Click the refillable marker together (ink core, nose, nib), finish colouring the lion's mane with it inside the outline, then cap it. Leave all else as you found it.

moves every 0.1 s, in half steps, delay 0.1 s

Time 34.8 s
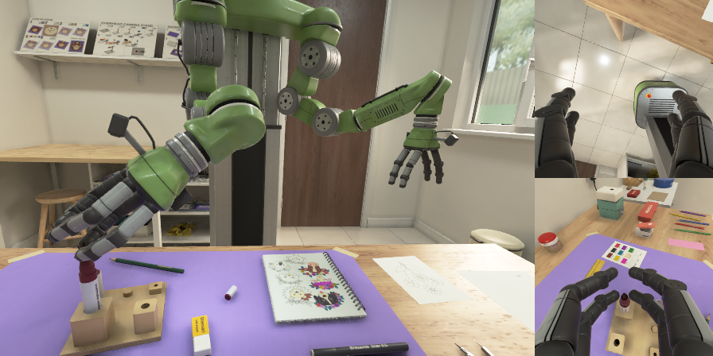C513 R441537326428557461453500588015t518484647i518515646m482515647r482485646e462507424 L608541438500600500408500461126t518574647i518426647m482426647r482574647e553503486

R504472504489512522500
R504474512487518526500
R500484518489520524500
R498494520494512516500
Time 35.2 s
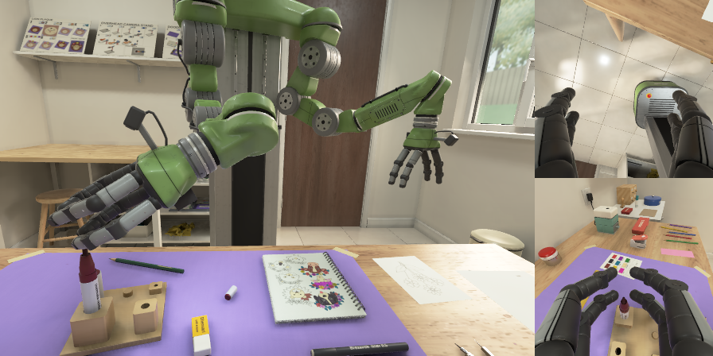C513 R441532328416542465462500592016t518484647i518516646m482516647r482484647e466507421 L608541438500600500408500461126t518574647i518426647m482426647r482574647e553503486

R496500520
R496506514
R498508506
R500512502
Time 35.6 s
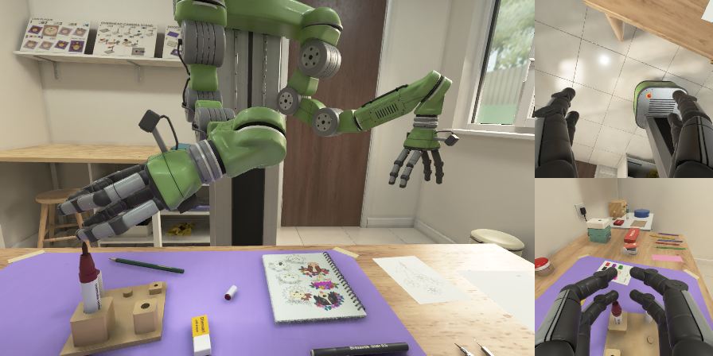C513 R441532331413538467465500594016t518484647i518516646m482516647r482484647e466508423 L608541438500600500408500461126t518574647i518426647m482426647r482574647e553503486

R500516500
R500520502
R498522502r500499501
R496522502
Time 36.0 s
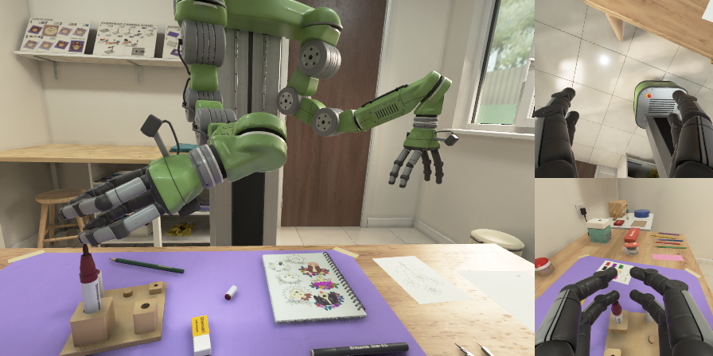C513 R441533331413537467465501594016t518484647i518516646m482516647r482486646e466508422 L608541438500600500408500461126t518574647i518426647m482426647r482574647e553503486

hold
Rr500497502
Rr500496502
R496516504
R496494504r500495503
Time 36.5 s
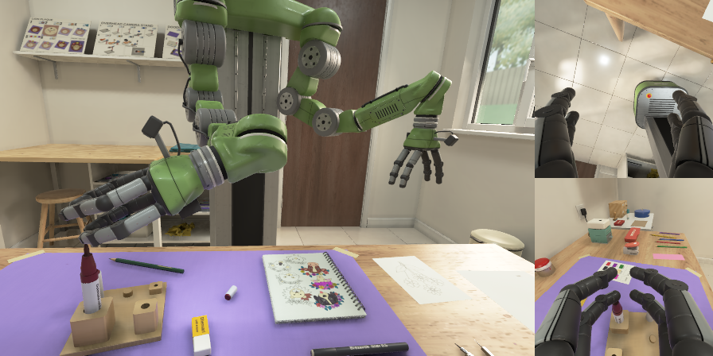C513 R441533331413537467465502594016t518484647i518516646m482516647r482487646e466508422 L608542438500600500408500461126t518574647i518426647m482426647r482574647e553503486

R500476504504500502500t500498500i500502501m500502500r500492503
R522488507496498512500t500492500i500508501m500508500r500488501
R544518515491496522500t500492500i500508500m500508500r500492499
R542548511489496526500r500496499
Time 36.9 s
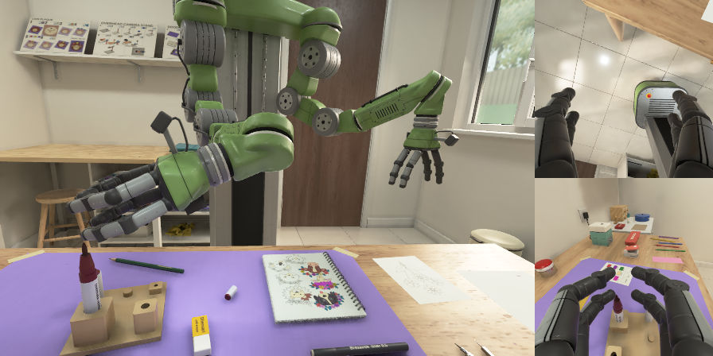C513 R446533332411529465463500593027t518478647i518521647m482521647r482476648e468509423 L608541438500600500408500461126t518574647i518426647m482426647r482574647e553503486

R528566499487496526500
R512576492489494526500r500500499
R502576490489494526500m500501500e523510465
R496560492492496520500e519500462
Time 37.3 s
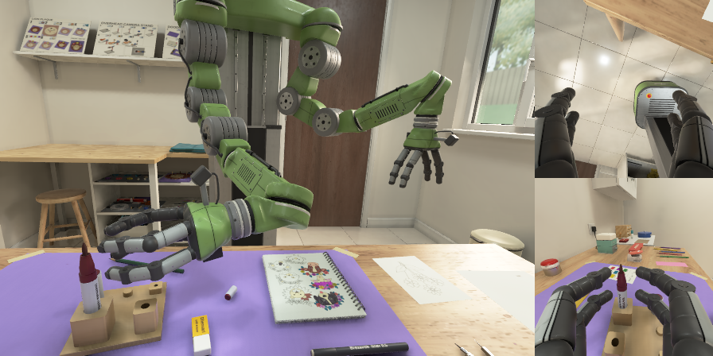C513 R450548331408507460460500592032t518476647i518524646m482524647r482475647e473513418 L608541438500600500408500461126t518574647i518426647m482426647r482574647e553503486

R494542498494496514500
R494520502
hold
R498500502
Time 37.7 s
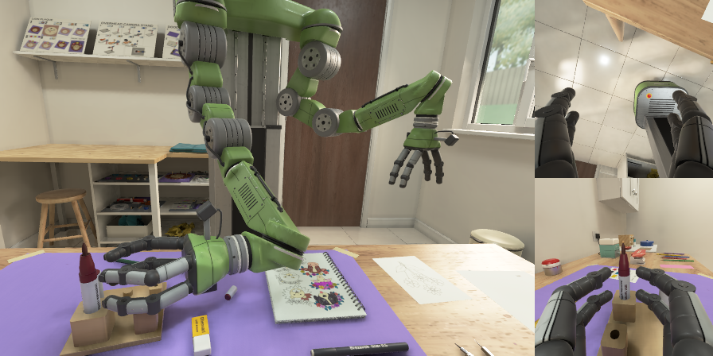C513 R449553330409500459459501591032t518476647i518524646m482524647r482475646e475513414 L608541438500600500408500461126t518574647i518426647m482426647r482574647e553503486

hold
hold
hold
hold
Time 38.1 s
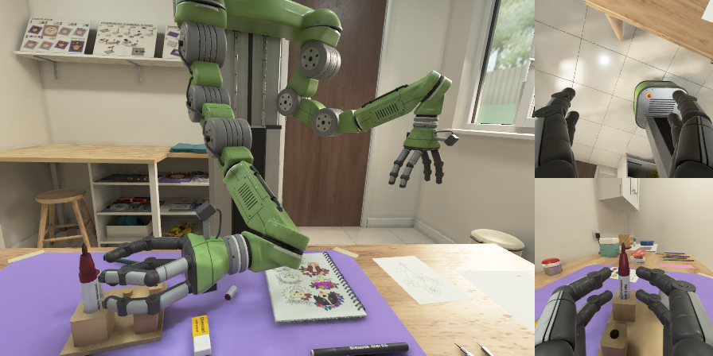C513 R449553330409500459459500591032t518476647i518524646m482524647r482475646e475513414 L608541438500600500408500461126t518574647i518426647m482426647r482574647e553503486

R484506496
R472512489
R474510489
R480504494
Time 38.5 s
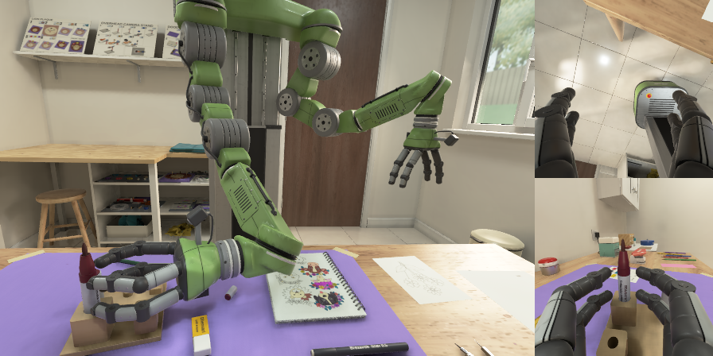C513 R445555328409500459459501591032t518476647i518524646m482525647r482475646e473514412 L608541438500600500408500461126t518574647i518426647m482426647r482574647e553503486

R490500498
hold
hold
Rt500506499i500496500m500495499r500504500
Rm500495499
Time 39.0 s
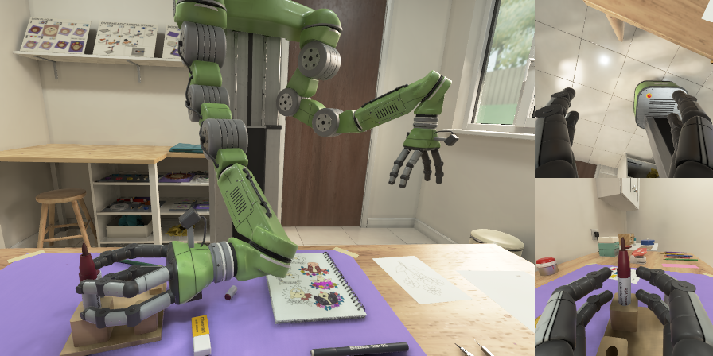C513 R444555328409500459459500591032t518476647i518524646m482524647r482475646e473514412 L608541438500600500408500461126t518574647i518426647m482426647r482574647e553503486

Rt500506500i500496500m500495500r500504500
Rt500504500i500496500m500496500r500504500
Rt500504500i500496500m500496500r500504500
Rt500505500i500496500m500496500r500504500
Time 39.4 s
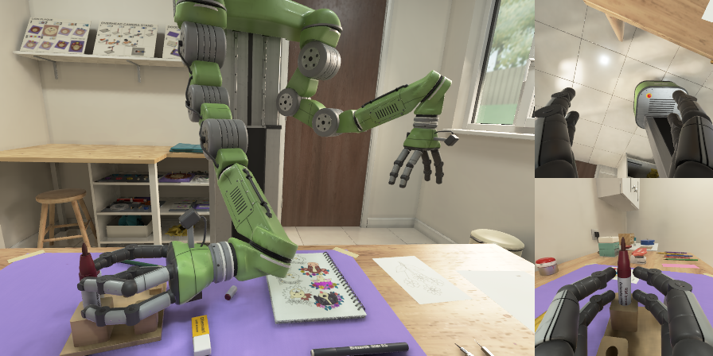C513 R444555327409500459459500591021t518483647i518520646m482519646r482480646e473514412 L608541438500600500408500461126t518574647i518426647m482426647r482574647e553503486

Rt500505500i500496500m500496500r500504500
Rt500499500i500500501m500501500r500504500
Rm500501500r500504500
Ri500500499r500504500
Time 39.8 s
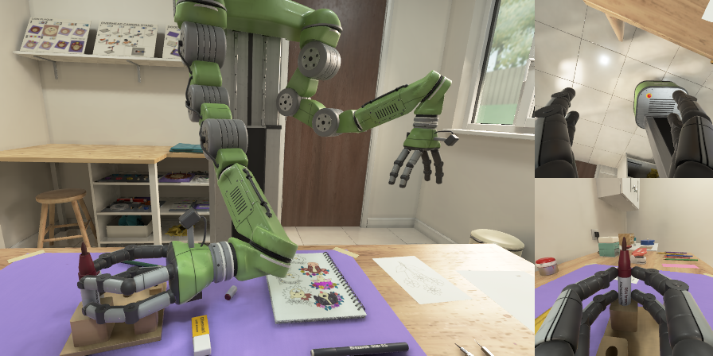C513 R444555328409500459459500591017t518485647i518518647m482518647r482484646e473514412 L608541438500600500408500461126t518574647i518426647m482426647r482574647e553503486

Rt500504499i500495498m500496499r500502499
Rt500508498i500490496m500491497r500507497
Rt500509497i500488496m500488496r500509496
hold
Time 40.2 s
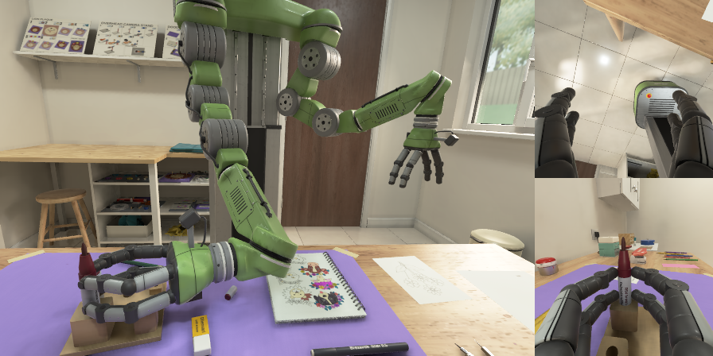C513 R444555327409500459459500591015t518486647i518517646m482517646r482486646e473514412 L608541438500600500408500461126t518574647i518426647m482426647r482574647e553503486

Rm500490497
Rm500491497
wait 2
R498488502t500511495i500484494m500486494r500514494
R498476502t500513494i500480492m500481492r500518492
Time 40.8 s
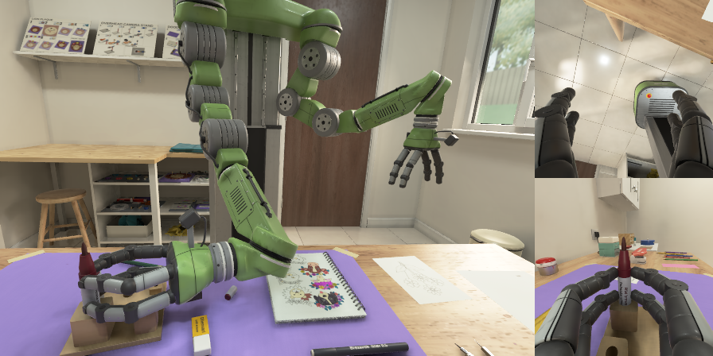C513 R444555328409500459459500591014t518487646i518516646m482516646r482486646e472514413 L608541438500600500408500461126t518574647i518426647m482426647r482574647e553503486

R498460502t500514494
R498450502500500502500r500518492
R500444502
R502448502498500500500
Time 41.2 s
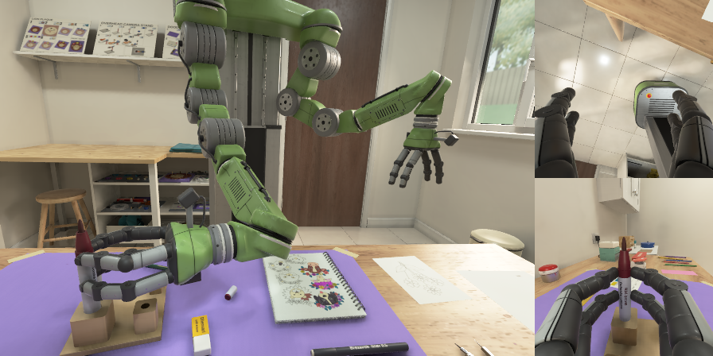C513 R444545328409500458458500591013t518487646i518516646m482516646r482487646e470513417 L608541438500600500408500461126t518574647i518426647m482426647r482574647e553503486

R508466504488496490500
R518484508476492479500
R532490513463488465500
R542490517451484451500
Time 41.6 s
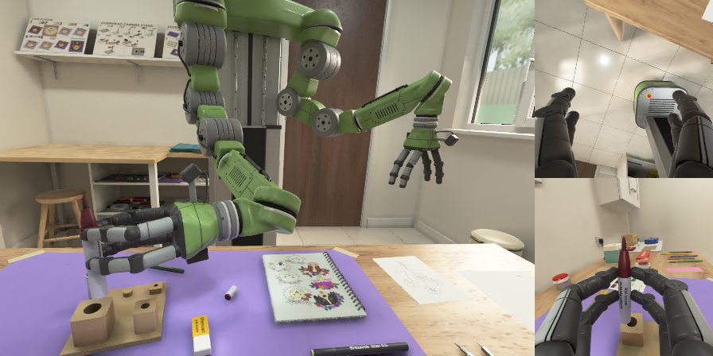C513 R448540329412507452455522586013t518487646i518516646m482516646r482487646e469514424 L608541438500600500408500461126t518574647i518426647m482426647r482574647e553503486

R544490521447486445500
R544490519449490441500
R546490517453492439500
R546492517457494439500
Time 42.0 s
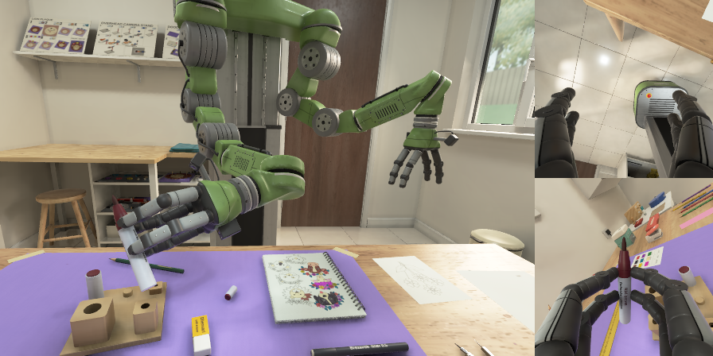C513 R459539332424523439469570565013t518487646i518516646m482516646r482487646e465517435 L608541438500600500408500461126t518574647i518426647m482426647r482574647e553503486

R546496517459498437500
R544498517463500435500
R544500517469502435500
R544502519472506433500
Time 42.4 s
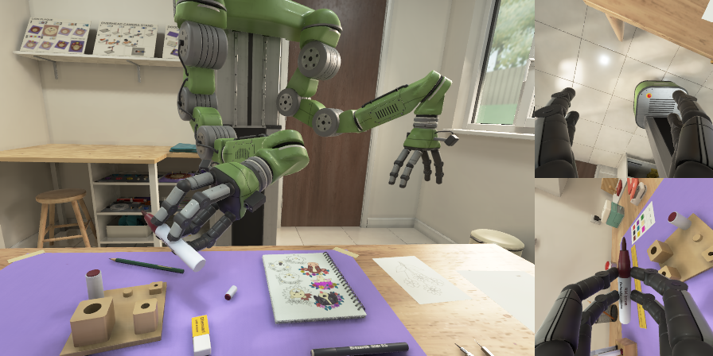C513 R469539336440539430509590542013t518487646i518516646m482516646r482487646e462519442 L608541438500600500408500461126t518574647i518426647m482426647r482574647e553503486

R544506517476510433500
R544510515480512434500
R546512515484514434500e494500510
R544516517487516436500
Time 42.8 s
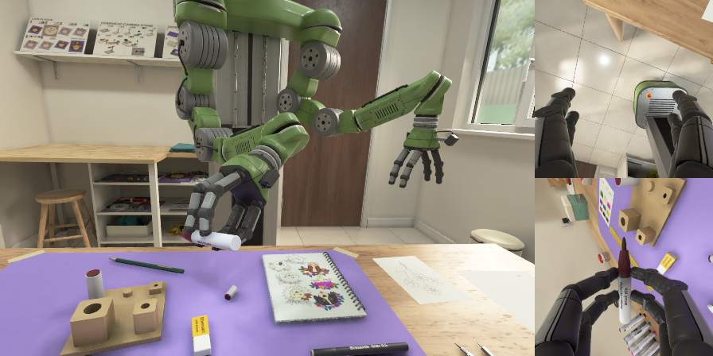C513 R479541338455551427551582526013t518487646i518516646m482516646r482487646e461521444 L608541438500600500408500461126t518574647i518426647m482426647r482574647e553503486

R544520517491518436500
R544524517495520436500
R544526515497524438500
R544530515501526440500
